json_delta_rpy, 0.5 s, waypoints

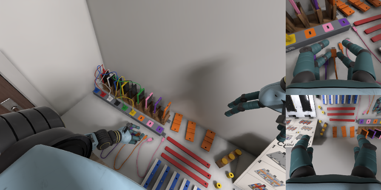R 452 -110 427, 0 0 -100, 0 100 0, 112, tips 19 -66 131, 19 66 131, -19 66 131, -19 -66 131. L 355 247 51, 73 -33 -60, -41 -91 1, 30, tips 19 28 131, 19 -18 131, -19 -12 131, -19 16 132. Base. Camera 113 44 773, 52 36 -78, 57 -82 0

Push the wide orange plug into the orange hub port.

{"right": {"position": {"x": 2.0, "y": 1.1, "z": -0.8}, "rotation": {"roll": 0.0, "pitch": 0.1, "yaw": 0.0}}, "left": {"position": {"x": 4.8, "y": 12.4, "z": 10.4}, "rotation": {"roll": 9.3, "pitch": 23.4, "yaw": -24.3}, "thumb": {"thumb_x": 0.0, "thumb_y": -0.8, "thumb_z": 0.1}, "index": {"index_x": 0.0, "index_y": -0.1, "index_z": -0.4}, "middle": {"middle_x": 0.0, "middle_y": 9.8, "middle_z": -3.9}, "ring": {"ring_x": -1.0, "ring_y": -11.8, "ring_z": -4.0}}, "base": {"forward": 0.0, "left": -0.1, "turn_left": 0.0}}
